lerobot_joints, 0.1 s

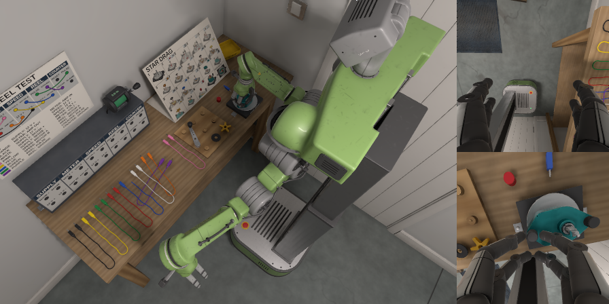R joints -6 -21 55 72 130 134 -122, 446 -157 85, 0 0 -100, -20 -98 0, 21, tips 18 -19 146, 18 18 147, -18 10 144, -18 -10 144. L joints 80 -25 79 62 113 156 -146, 151 567 190, 1 -1 -100, 100 0 1, 126, tips 18 74 147, 18 -74 147, -18 -74 147, -18 74 147. Torso joints 798. Base. Camera -26 639 1309, 26 -39 -88, -79 -62 4
{"right_j1.pos": -6.2, "right_j2.pos": -21.2, "right_j3.pos": 55.2, "right_j4.pos": 71.9, "right_j5.pos": 130.4, "right_j6.pos": 133.9, "right_j7.pos": -121.8, "right_grip.pos": 17, "right_thumb_x.pos": 18.0, "right_thumb_y.pos": -18.8, "right_thumb_z.pos": 146.5, "right_index_x.pos": 18.4, "right_index_y.pos": 18.4, "right_index_z.pos": 146.5, "right_middle_x.pos": -18.4, "right_middle_y.pos": 10.0, "right_middle_z.pos": 143.8, "right_ring_x.pos": -18.4, "right_ring_y.pos": -9.8, "right_ring_z.pos": 144.0, "left_j1.pos": 79.7, "left_j2.pos": -25.4, "left_j3.pos": 79.4, "left_j4.pos": 61.6, "left_j5.pos": 113.5, "left_j6.pos": 156.2, "left_j7.pos": -146.4, "left_grip.pos": 100, "left_thumb_x.pos": 18.4, "left_thumb_y.pos": 74.0, "left_thumb_z.pos": 146.6, "left_index_x.pos": 18.4, "left_index_y.pos": -74.1, "left_index_z.pos": 146.5, "left_middle_x.pos": -18.4, "left_middle_y.pos": -74.1, "left_middle_z.pos": 146.5, "left_ring_x.pos": -18.4, "left_ring_y.pos": 74.1, "left_ring_z.pos": 146.5, "t1.pos": 797.6, "forward.pos": 0.0, "left.pos": 0.0, "turn_left.pos": 0.0}

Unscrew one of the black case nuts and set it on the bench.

{"right_j1.pos": -7.4, "right_j2.pos": -17.9, "right_j3.pos": 50.5, "right_j4.pos": 74.4, "right_j5.pos": 128.7, "right_j6.pos": 136.1, "right_j7.pos": -95.5, "right_grip.pos": 17, "right_thumb_x.pos": 18.0, "right_thumb_y.pos": -18.5, "right_thumb_z.pos": 146.4, "right_index_x.pos": 18.4, "right_index_y.pos": 18.2, "right_index_z.pos": 146.5, "right_middle_x.pos": -18.4, "right_middle_y.pos": 17.2, "right_middle_z.pos": 145.9, "right_ring_x.pos": -18.4, "right_ring_y.pos": -18.1, "right_ring_z.pos": 146.1, "left_j1.pos": 79.6, "left_j2.pos": -25.4, "left_j3.pos": 79.4, "left_j4.pos": 61.6, "left_j5.pos": 113.5, "left_j6.pos": 156.2, "left_j7.pos": -146.4, "left_grip.pos": 100, "left_thumb_x.pos": 18.4, "left_thumb_y.pos": 74.0, "left_thumb_z.pos": 146.6, "left_index_x.pos": 18.4, "left_index_y.pos": -74.1, "left_index_z.pos": 146.5, "left_middle_x.pos": -18.4, "left_middle_y.pos": -74.1, "left_middle_z.pos": 146.5, "left_ring_x.pos": -18.4, "left_ring_y.pos": 74.1, "left_ring_z.pos": 146.5, "t1.pos": 797.6, "forward.pos": 0.0, "left.pos": 0.0, "turn_left.pos": 0.0}
